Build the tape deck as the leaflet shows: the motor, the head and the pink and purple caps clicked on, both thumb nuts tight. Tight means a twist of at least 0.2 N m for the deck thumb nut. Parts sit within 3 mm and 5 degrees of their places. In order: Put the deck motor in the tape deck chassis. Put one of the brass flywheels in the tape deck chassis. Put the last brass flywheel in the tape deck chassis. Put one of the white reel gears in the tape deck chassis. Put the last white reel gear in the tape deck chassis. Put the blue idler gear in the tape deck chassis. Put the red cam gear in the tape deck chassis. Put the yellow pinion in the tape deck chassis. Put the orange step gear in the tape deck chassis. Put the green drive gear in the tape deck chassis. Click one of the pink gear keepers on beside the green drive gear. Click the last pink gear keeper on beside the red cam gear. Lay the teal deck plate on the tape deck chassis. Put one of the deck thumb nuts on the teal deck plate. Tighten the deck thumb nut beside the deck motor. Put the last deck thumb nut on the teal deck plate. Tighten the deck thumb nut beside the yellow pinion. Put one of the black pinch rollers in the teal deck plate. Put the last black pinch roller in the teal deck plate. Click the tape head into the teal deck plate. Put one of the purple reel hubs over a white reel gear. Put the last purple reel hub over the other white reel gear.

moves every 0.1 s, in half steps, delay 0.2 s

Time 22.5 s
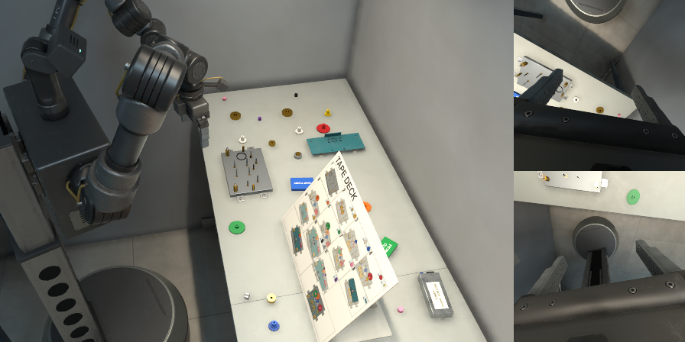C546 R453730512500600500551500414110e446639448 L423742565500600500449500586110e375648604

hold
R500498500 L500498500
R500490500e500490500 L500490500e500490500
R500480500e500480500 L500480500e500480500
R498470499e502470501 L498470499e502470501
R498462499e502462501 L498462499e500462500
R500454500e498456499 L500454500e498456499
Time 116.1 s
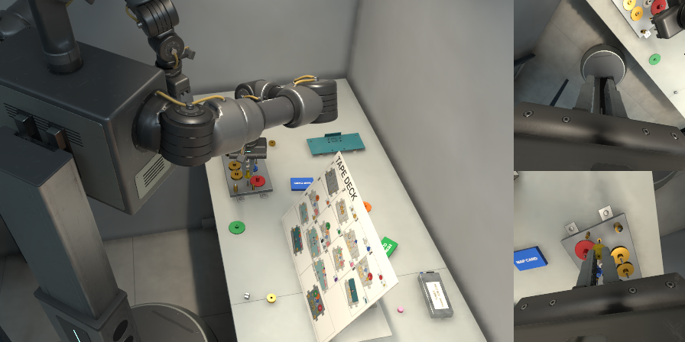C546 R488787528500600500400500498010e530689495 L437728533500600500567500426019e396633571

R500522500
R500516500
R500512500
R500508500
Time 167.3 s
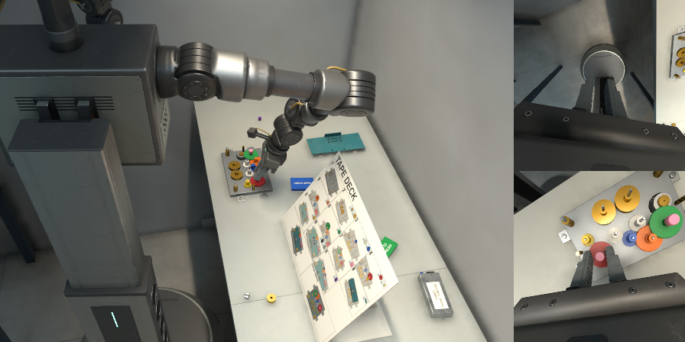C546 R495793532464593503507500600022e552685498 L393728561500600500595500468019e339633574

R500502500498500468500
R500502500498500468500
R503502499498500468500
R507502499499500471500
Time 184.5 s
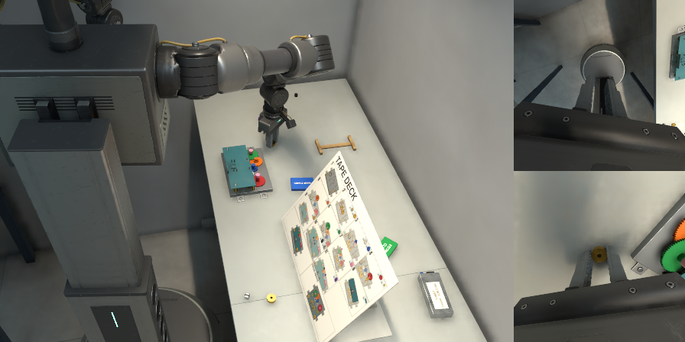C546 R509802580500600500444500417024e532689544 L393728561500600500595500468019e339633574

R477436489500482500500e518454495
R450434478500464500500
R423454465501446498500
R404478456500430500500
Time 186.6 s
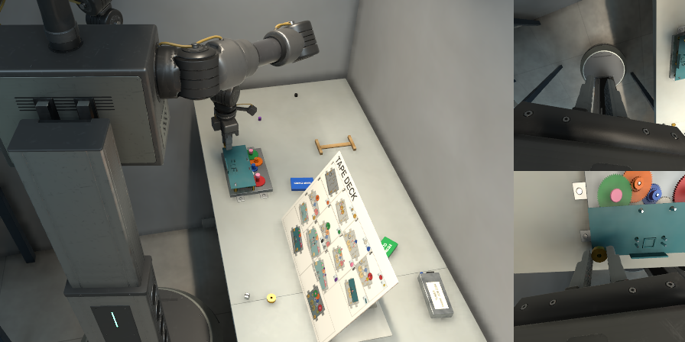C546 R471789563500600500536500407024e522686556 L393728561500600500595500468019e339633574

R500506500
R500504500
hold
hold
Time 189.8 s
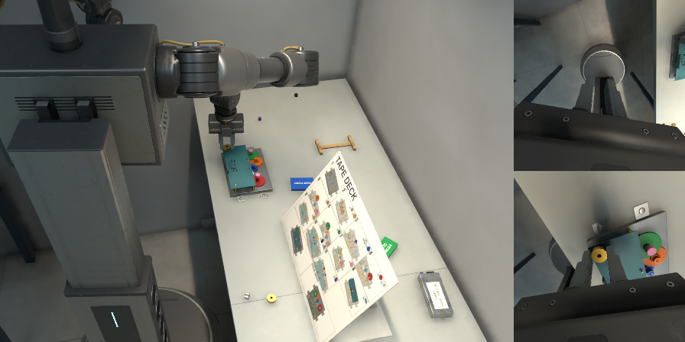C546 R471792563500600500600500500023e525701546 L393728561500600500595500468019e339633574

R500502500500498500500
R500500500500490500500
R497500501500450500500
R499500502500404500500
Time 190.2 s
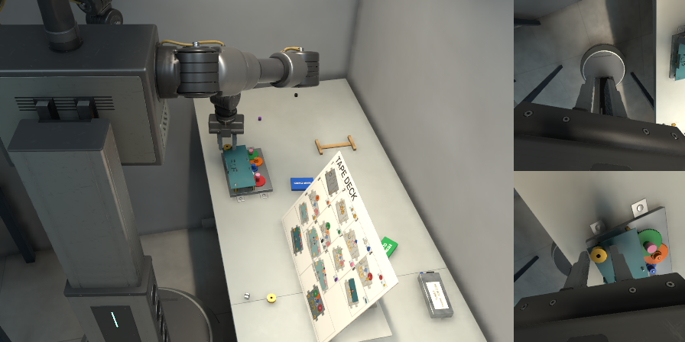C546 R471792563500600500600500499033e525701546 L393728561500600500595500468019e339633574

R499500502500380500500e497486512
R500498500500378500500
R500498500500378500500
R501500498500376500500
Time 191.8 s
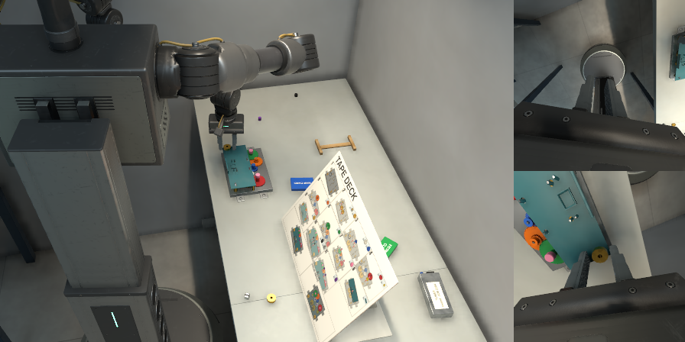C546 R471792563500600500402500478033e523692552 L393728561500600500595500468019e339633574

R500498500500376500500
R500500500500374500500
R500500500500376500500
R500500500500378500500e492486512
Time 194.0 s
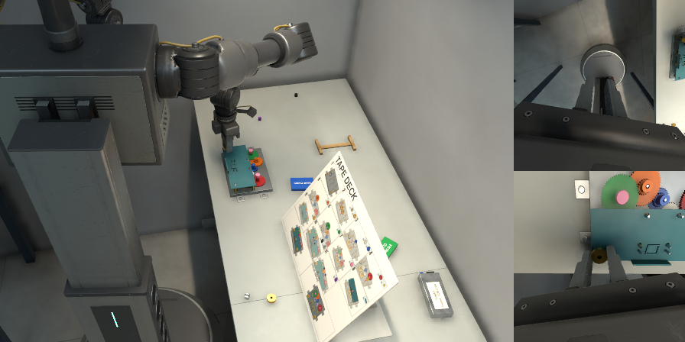C546 R471792563500600500531500405024e521687556 L393728561500600500595500468019e339633574

R500496500500624500500e505506494
R500496500500622500500
R500496500500624500500
R500496500500624500500
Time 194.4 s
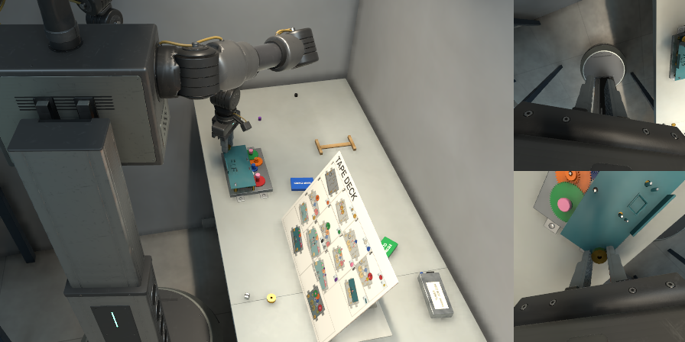C546 R471792563500600500437500423024e522690554 L393728561500600500595500468019e339633574

R502496501500624500500
R502496501500626500500e503506493
R502496501500624500500
R502496501500622500500
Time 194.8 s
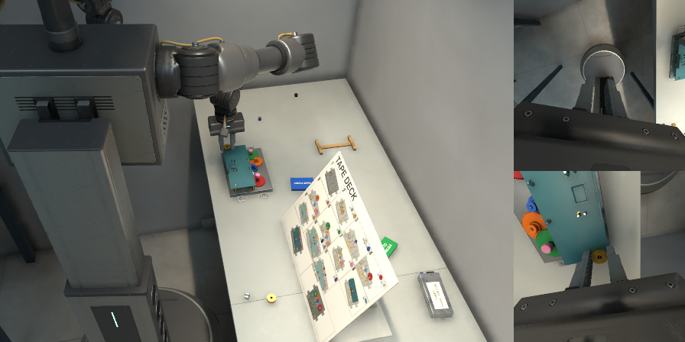C546 R471792563500600500401500490024e523693552 L393728561500600500595500468019e339633574

R502496501500624500500
R502496501500624500500e503506495
R504496502501624498500
R504496500501624498500
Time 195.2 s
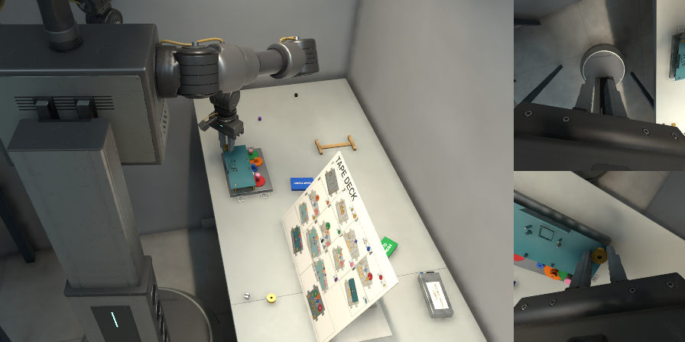C546 R471792563500600500439500579024e524696550 L393728561500600500595500468019e339633574

R504498500501624498500
R504498500500624500500
R503498499500622500500e503504495
R503498499500624500500
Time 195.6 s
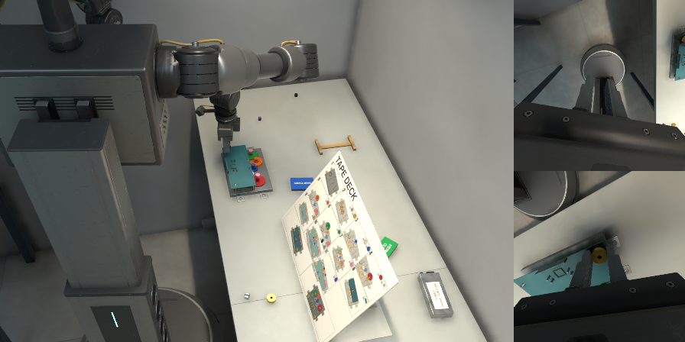C546 R470792563500600500523500597024e525698548 L393728561500600500595500468019e339633574

R503498499500624500500
R503498499498624499500
R504498497498616499500
R504498497500574500500
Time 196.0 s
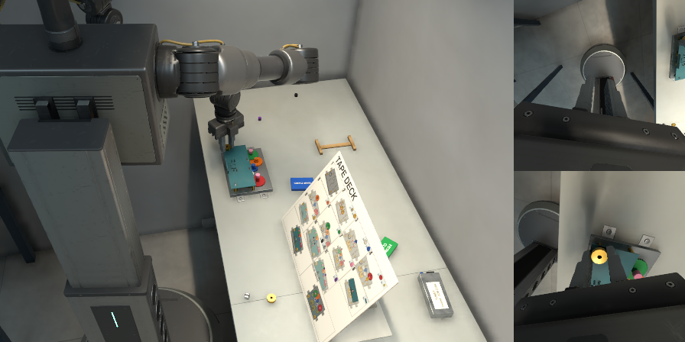C546 R471792563500600500591500542024e525700546 L393728561500600500595500468019e339633574

R501498498500530500510
R501498498500504500509
Re500492504
R501498498
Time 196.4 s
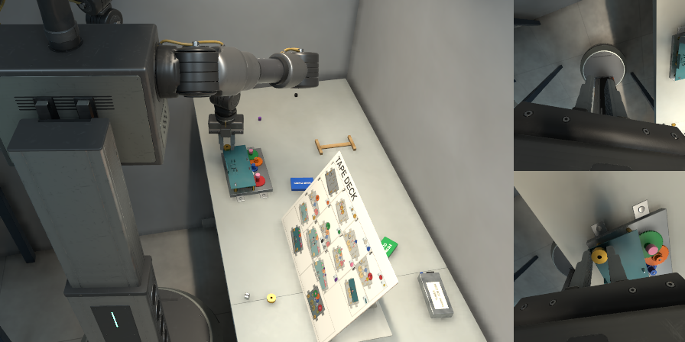C546 R471792563500600500600500499024e525701545 L393728561500600500595500468019e339633574

R498498499500492500500
R498500499500450500500
R500500500500404500500
R500500500500382500500
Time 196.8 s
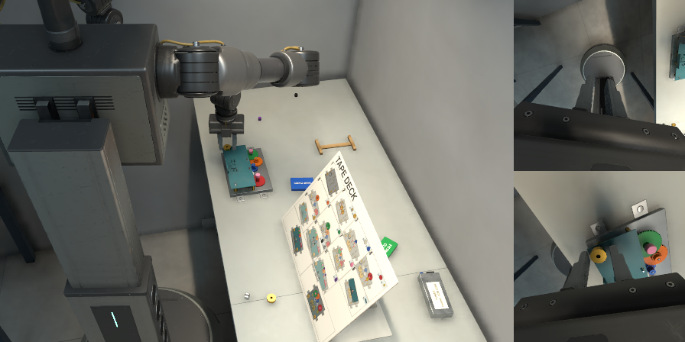C546 R471792563500600500600500501033e525700546 L393728561500600500595500468019e339633574

R500498500501376498500
R500500500501376498500e496486513
R500500500500376500500
R500498500500376500500
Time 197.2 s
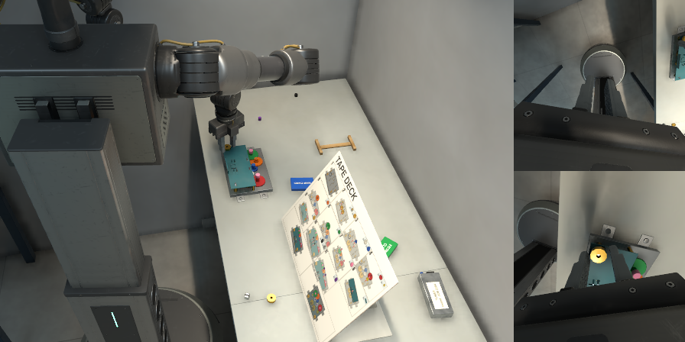C546 R471792563500600500571500570033e525699547 L393728561500600500595500468019e339633574

R499498497500376500500
R498500499500376500500
R501500498500376500500e494486513
R500500500501376498500
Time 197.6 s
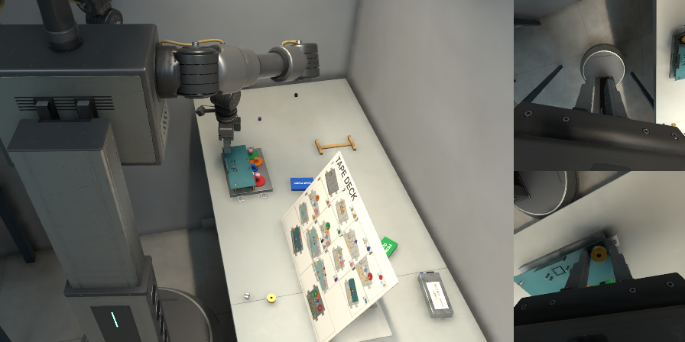C546 R471792563500600500489500599033e525697549 L393728561500600500595500468019e339633574

R500498500501376498500
R500500500500376500500
R500500500500376500500
R500500500500376500500e495486511
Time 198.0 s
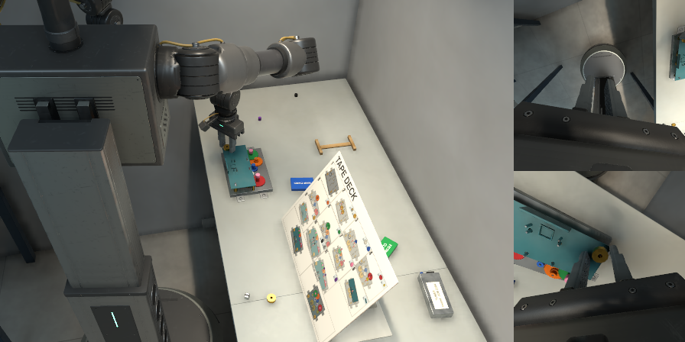C546 R471792563500600500415500553033e524694551 L393728561500600500595500468019e339633574

R500498500500376500500
R500498500500376500500
R498500499500376500500
R498500499500376500500e495486511
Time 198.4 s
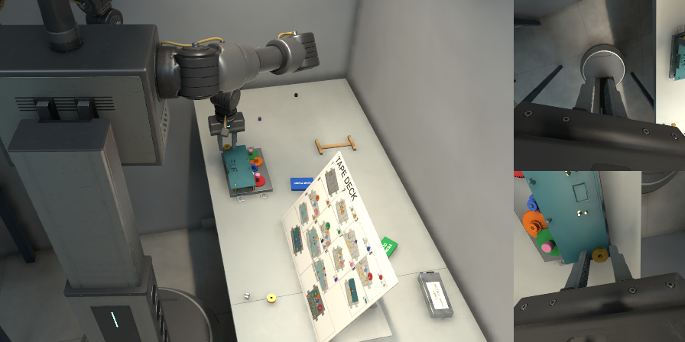C546 R471792563500600500406500467033e523692553 L393728561500600500595500468019e339633574

R500500500500376500500
R500500500500376500500
R500500500500378500500
R500498500500378500500e492484512
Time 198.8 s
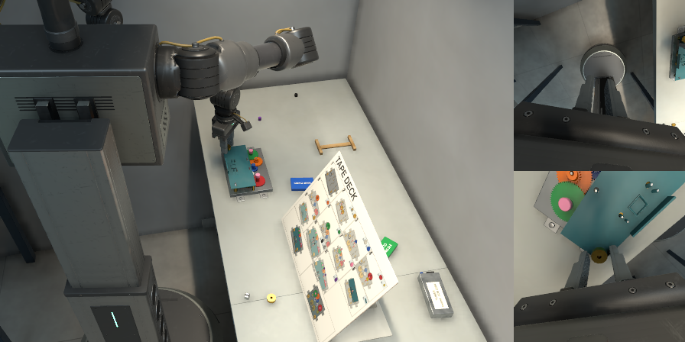C546 R471792563500600500478500402033e522689555 L393728561500600500595500468019e339633574

R500498500500384500467
R500500500500426500500
R500500500500470500500
hold
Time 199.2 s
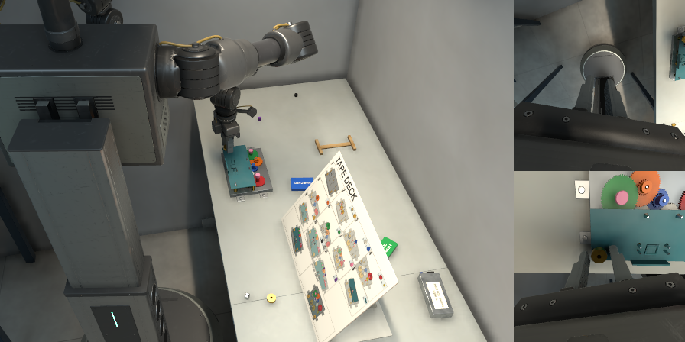C546 R471792563500600500550500414033e521686556 L393728561500600500595500468019e339633574

hold
hold
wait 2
R501500498500550500500
R501500498500600500500
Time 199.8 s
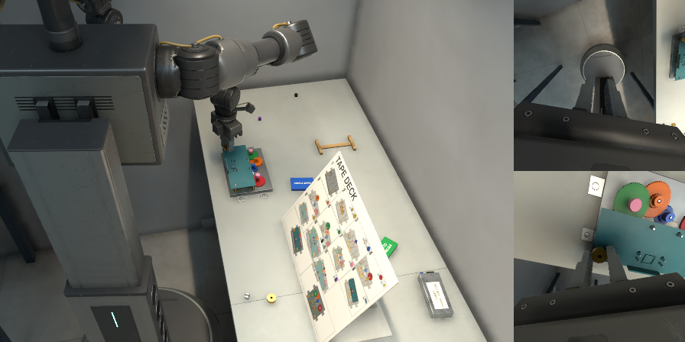C546 R471792563500600500561500421024e521686557 L393728561500600500595500468019e339633574

R501500498500622500500
R501500498500622500500e503508495
R501500498500624500500
R500500500500624500500
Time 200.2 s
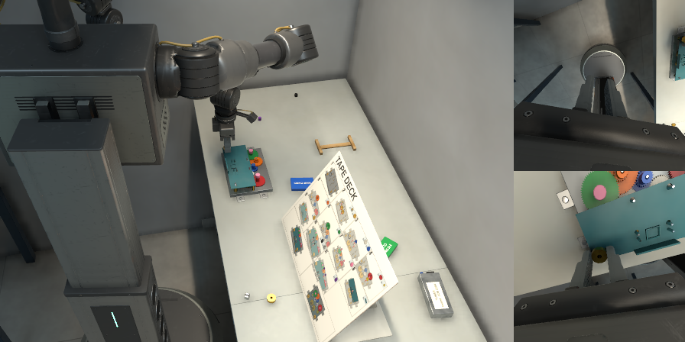C546 R471792563500600500487500401024e522689555 L393728561500600500595500468019e339633574

R500500500500624500500
R500500500500624500500
R500500500500622500500
R502500501500624500500e503508493
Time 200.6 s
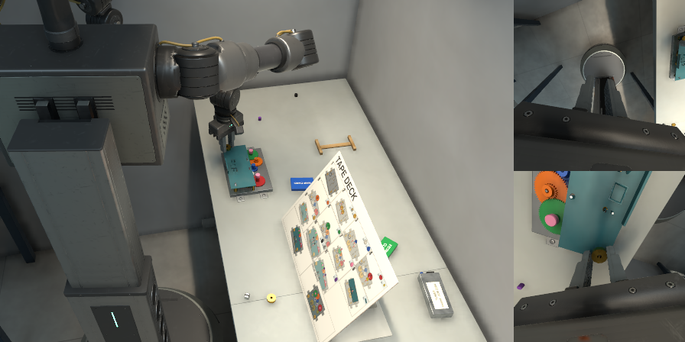C546 R471792563500600500421500439024e523691553 L393728561500600500595500468019e339633574

R502500501500624500500
R502500501500624500500
R502500501500624500500
R502502501502624501500e503508493
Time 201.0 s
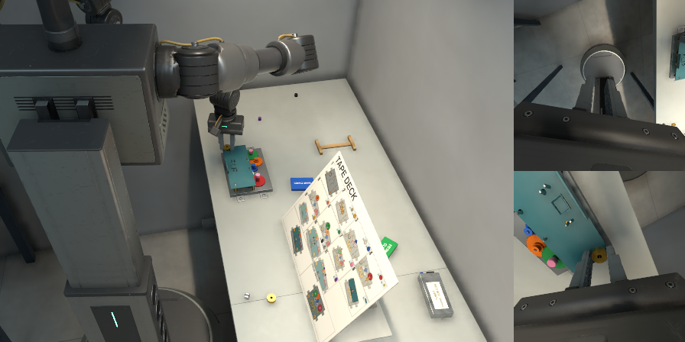C546 R471792563500600500403500524024e523693552 L393728561500600500595500468019e339633574

R502502501502624501500
R503502499500624500500
R503502499500624500500
R503502499500626500500
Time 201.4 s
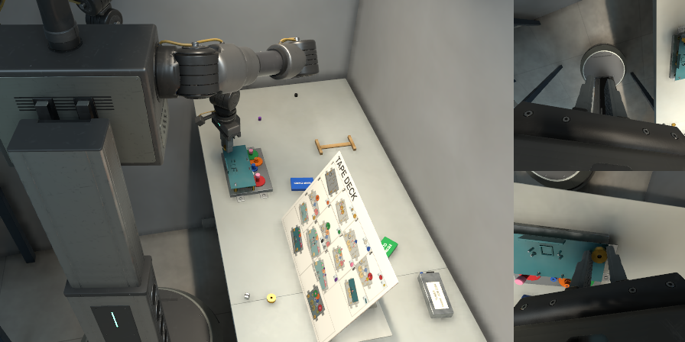C546 R471792563500600500457500590024e524695550 L393728561500600500595500468019e339633574

R503502499500624500500e503508493
R503502499500624500500
R503502499500624500500
R503502499500624500500
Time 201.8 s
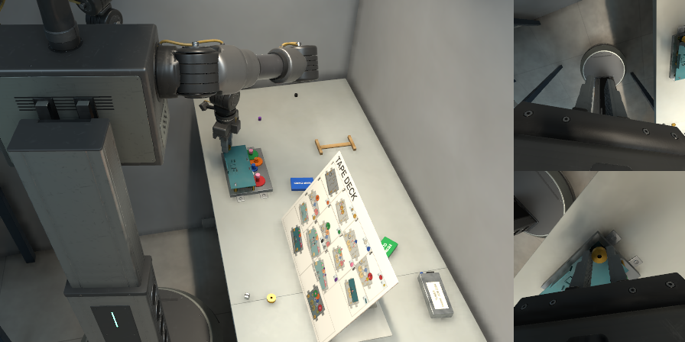C546 R471792563500600500544500590024e524698548 L393728561500600500595500468019e339633574

R503502499500624500500e503508493
R504502497500616500500
R504502497500574500500
R501502498500528500510
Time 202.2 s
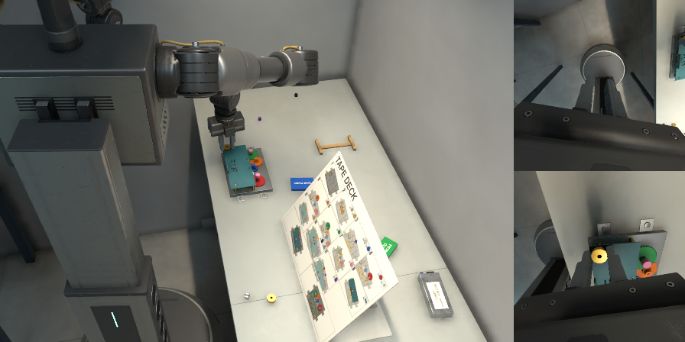C546 R471792563500600500599500512024e525701546 L393728561500600500595500468019e339633574

hold
R501500498
hold
R498500499500492500500
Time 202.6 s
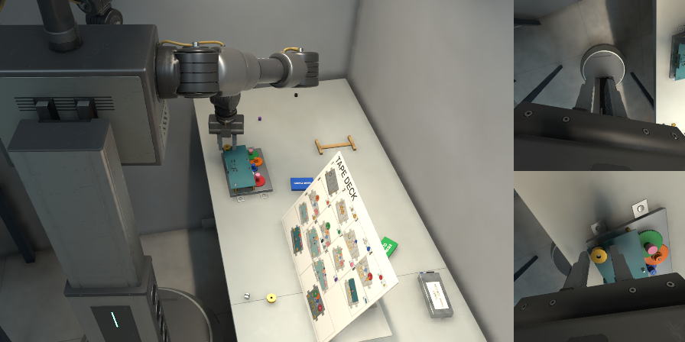C546 R471793563500600500600500499034e525701546 L393728561500600500595500468019e339633574

R497500501500450500500
R499500502500406500500
R500498500500382500500e497486510
R501500498500378500500
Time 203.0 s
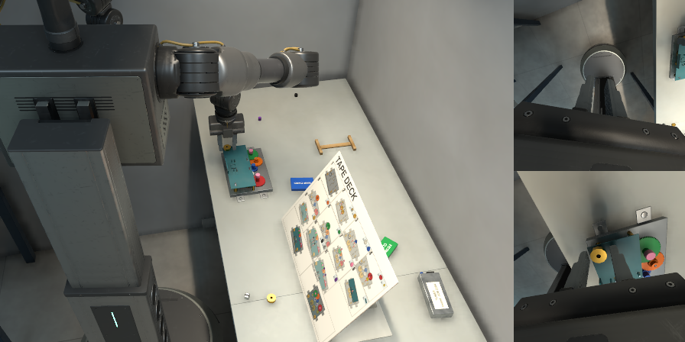C546 R471792563500600500597500523034e525701546 L393728561500600500595500468019e339633574

R500500500500376500500
R500500500500374500500
R500498500500376500500e497486510
R498498499500376500500
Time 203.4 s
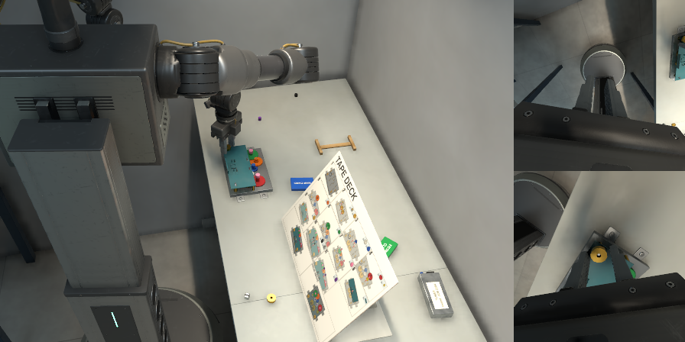C546 R471793563500600500533500594034e524698548 L393728561500600500595500468019e339633574

R498500499500376500500
R500500500500376500500
R500500500500376500500e497488510
R500500500500378500500
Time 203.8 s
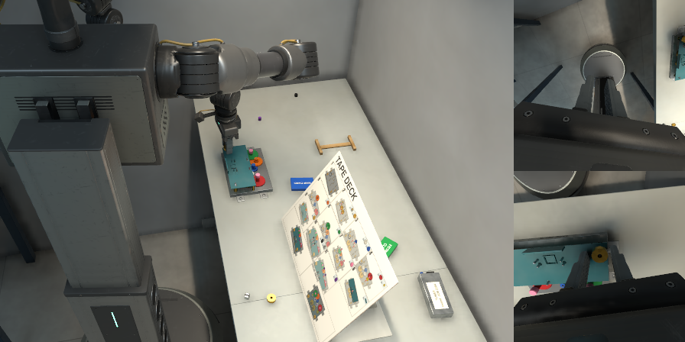C546 R471792563500600500447500585034e524696549 L393728561500600500595500468019e339633574

R500500500500376500500
R500498500502376501500e496486509
R500498500500374500500
R498500499500376500500
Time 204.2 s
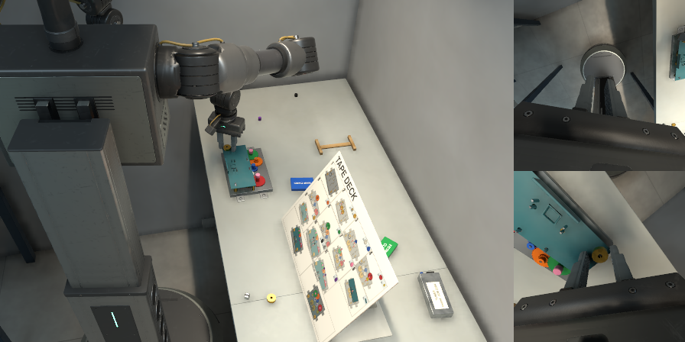C546 R471793563500600500403500523034e523694551 L393728561500600500595500468019e339633574

R498500499500378500500
R500500500500376500500e496486509
R500498500500376500500
R500500500500376500500
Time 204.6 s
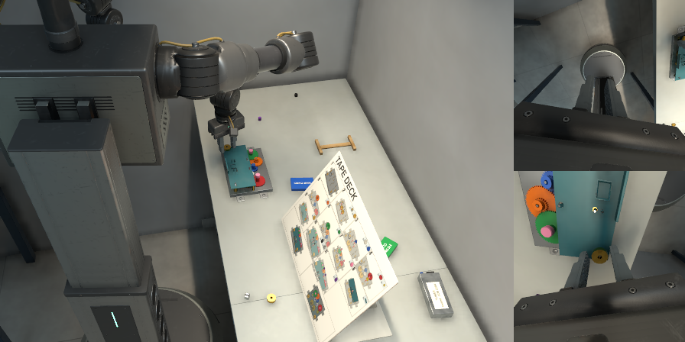C546 R471792563500600500422500438034e523692553 L393728561500600500595500468019e339633574

R500500500500378500500
R500500500500376500500e494484513
R501500498500376500500
R500498500500384500466
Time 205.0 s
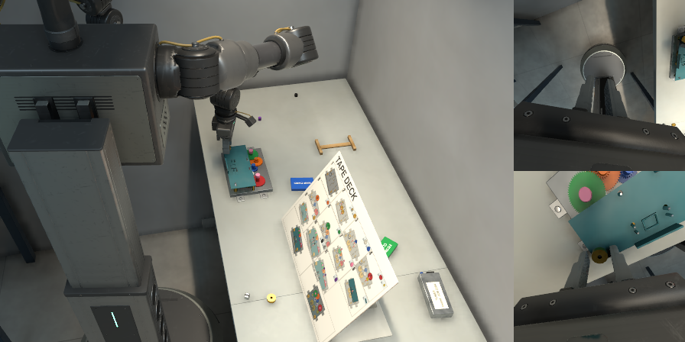C546 R471792563500600500499500400034e522689555 L393728561500600500595500468019e339633574

R500498500500424500500
R500500500
hold
hold
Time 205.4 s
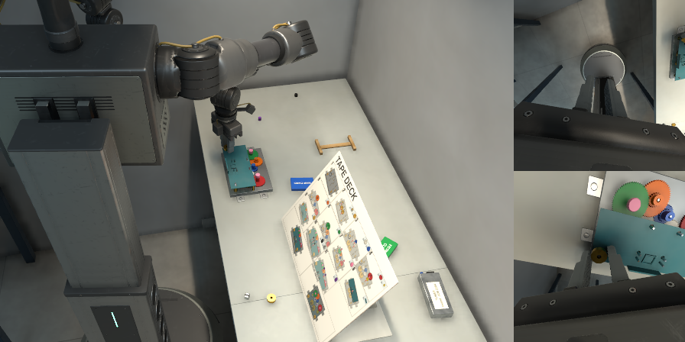C546 R471792563500600500562501421023e521686557 L393728561500600500595500468019e339633574

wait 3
R501502498498550499500
R501502498498600499500
R501502498500622500500e502514492
R501502498500624500500
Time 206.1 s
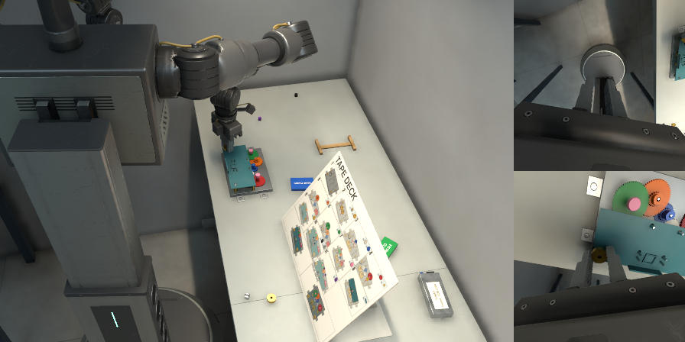C546 R471792563500600500551500414023e521687556 L393728561500600500595500468019e339633574

R501502498500626500500
R501502498500624500500
R500502500500624500500e503510493
R500502500500626500500
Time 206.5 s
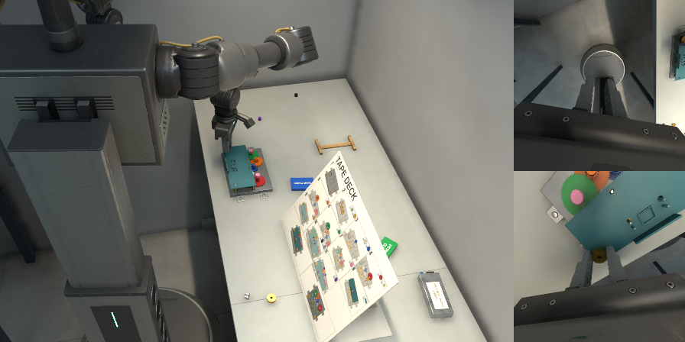C546 R471792563500600500466500406023e522690554 L393728561500600500595500468019e339633574

R500502500500628500500
R500502500500626500500
R502502501500626500500e504512491
R502502501500626500500
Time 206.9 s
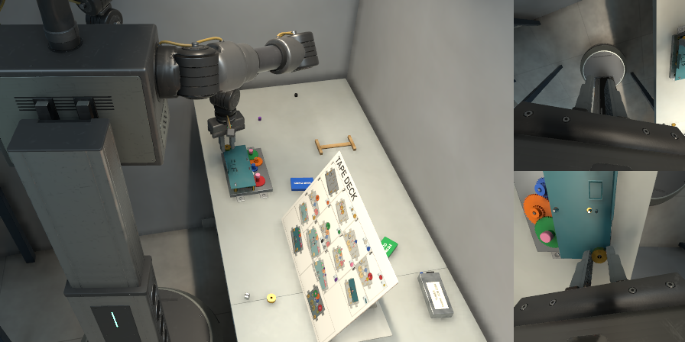C546 R471792563500600500402500478023e523693552 L393728561500600500595500468019e339633574

R502502501500626500500
R502502501500624500500e504510491
R503502499500626500500
R503502499500626500500
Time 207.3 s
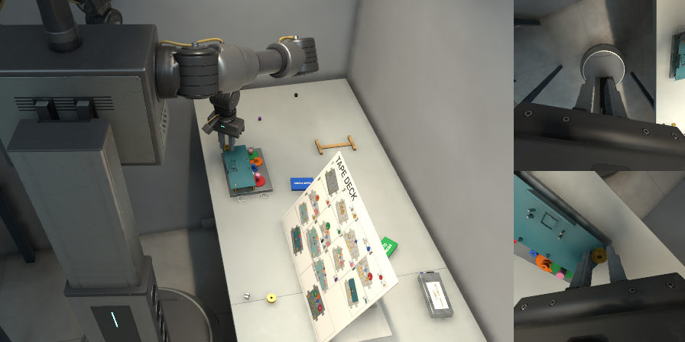C546 R471792563500600500416500554023e524695550 L393728561500600500595500468019e339633574

R503502499500626500500
R503502499500626500500e503508493
R503502499500626500500
R503502499500624500500
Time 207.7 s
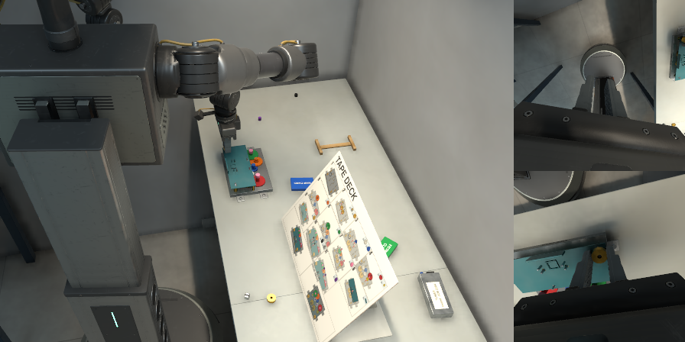C546 R470792563500600500501500600023e524698548 L393728561500600500595500468019e339633574

R504502497500624500500
R504502497500626500500
R504502497500628500500e498508495
R501502498500618500500
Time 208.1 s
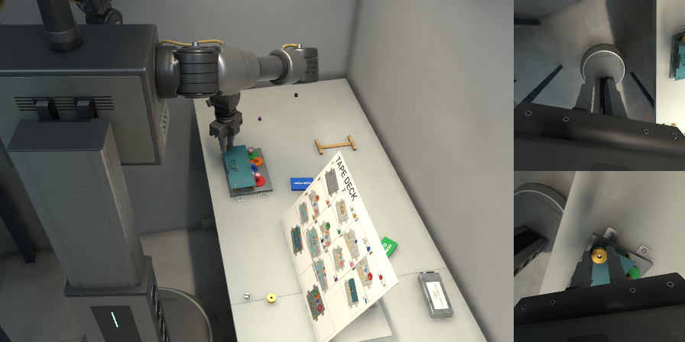C546 R471792563500600500571500571023e525699547 L393728561500600500595500468019e339633574

R503502499500574500500
R503502499500530500511
hold
hold
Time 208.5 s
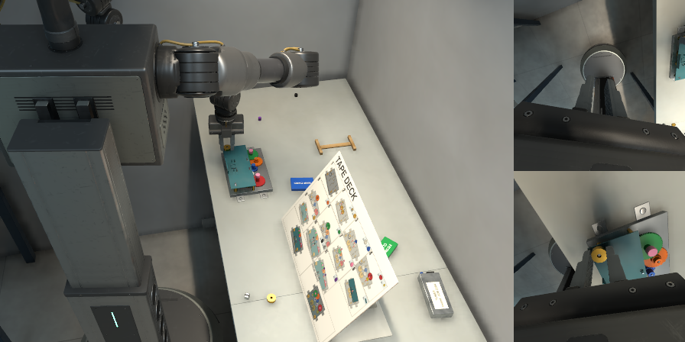C546 R471792563500600500600500500022e525701545 L393728561500600500595500468019e339633574

hold
R497500501500492500500
R497500501500450500500
R497498501500404500500
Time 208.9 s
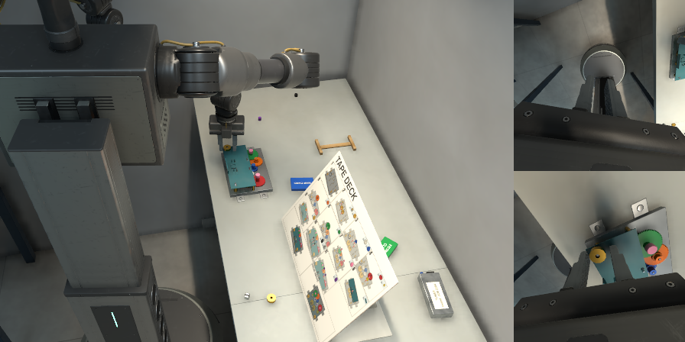C546 R471793563500600500600500499033e525701545 L393728561500600500595500468019e339633574

R500498500501380498500
R500500500501376498500e497486512
R500500500500376500500
R500500500498378499500
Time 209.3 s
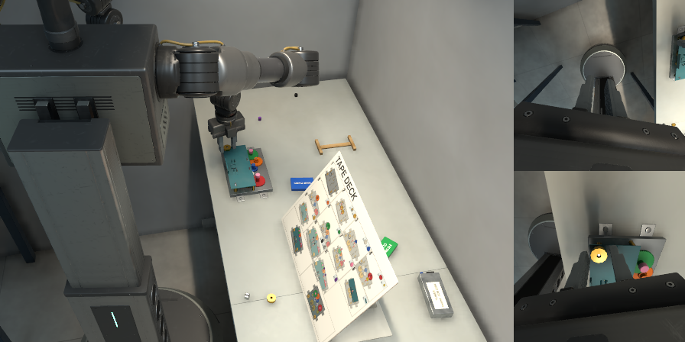C546 R471793563500600500585500553033e525700546 L393728561500600500595500468019e339633574

R500500500500376500500
R500500500500376500500e499486511
R501500498500376500500
R500498500500376500500
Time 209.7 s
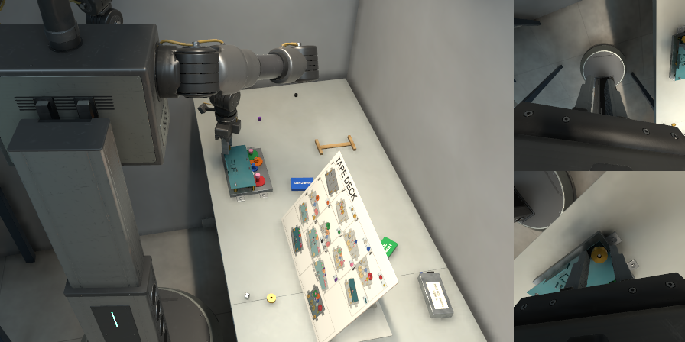C546 R471793563500600500511500599033e524698548 L393728561500600500595500468019e339633574

R500498500500378500500
R500500500500376500500
R498500499500376500500e495486511
R500500500500374500500
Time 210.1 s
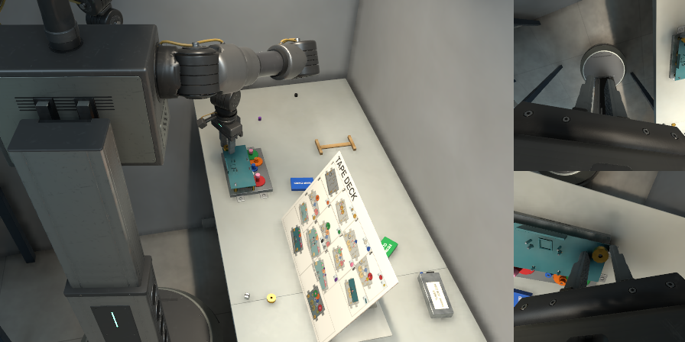C546 R471793563500600500422500563033e524695550 L393728561500600500595500468019e339633574

R499498502500374500500
R498500499500378500500
R500500500502376501500e495486511
R501500498500374500500
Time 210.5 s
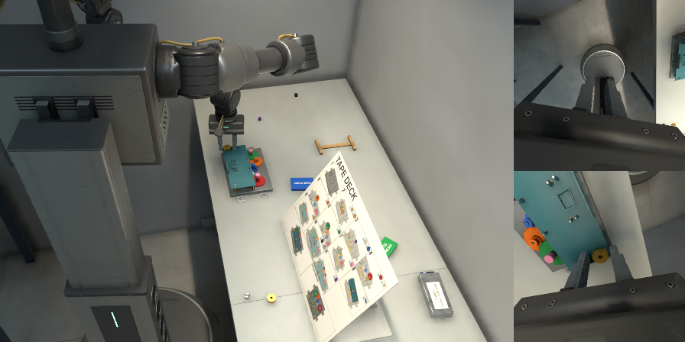C546 R471793563500600500401500489033e523693552 L393728561500600500595500468019e339633574

R500498500500374500500
R498500499500378500500
R500500500500376500500
R500500500500376500500e494482513
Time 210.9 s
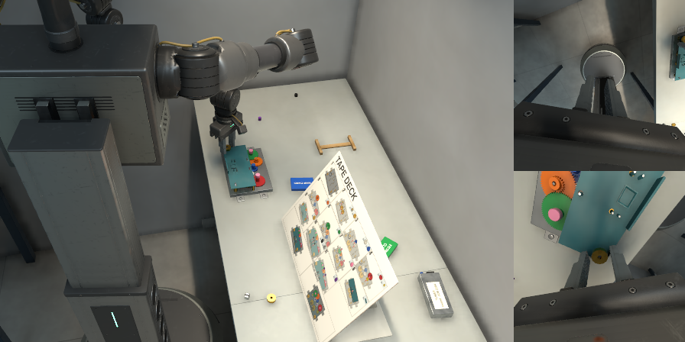C546 R471793563500600500447500415033e522690554 L393728561500600500595500468019e339633574

R500500500500376500500
R500500500500384500467
R500500500500424500500
R500498500
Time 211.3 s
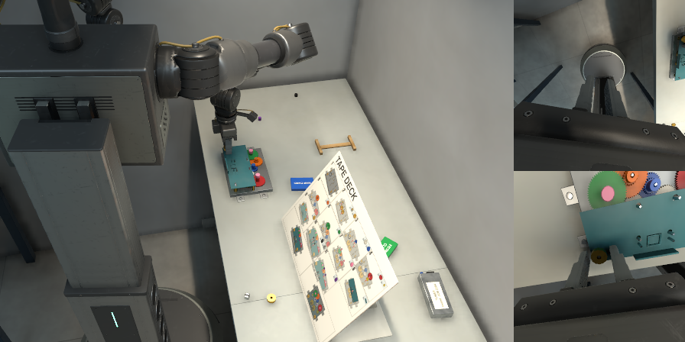C546 R471793563500600500532500405033e521687556 L393728561500600500595500468019e339633574

hold
hold
hold
R501498498500550500500
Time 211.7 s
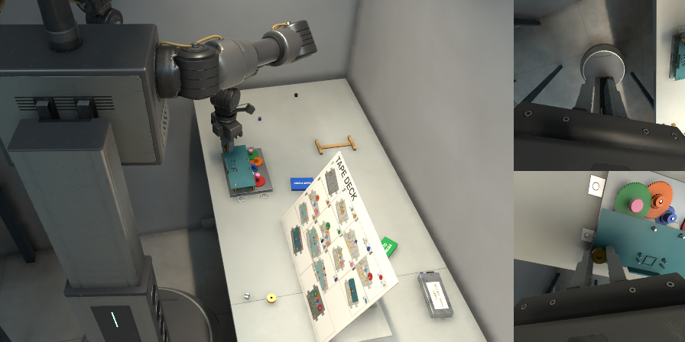C546 R471793563500600500562500421022e521687557 L393728561500600500595500468019e339633574

R501498498500600500500
R499498497500624500500
R499498497500624500500e503508495
R501498498500624500500
